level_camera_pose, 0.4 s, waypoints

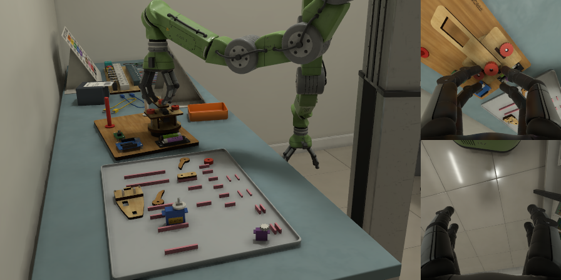R 362 795 1721, 0 100 0, -100 0 -6, 126, tips 18 -74 147, 18 74 147, -18 74 147, -18 -74 147. L -172 362 1308, -4 99 -10, 92 0 -39, 34, tips 18 25 147, 18 -25 147, -18 -25 146, -18 25 146. Base. Camera 1314, -1 36 93, 100 3 0
R590699680500600500400500494126t500500500i500500500m500500500r500500500 L457590577496599490592500461034t500500500i500500500m500500500r500500500 B500500500

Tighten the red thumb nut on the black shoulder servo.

L460591577502599490598500520034t500501500
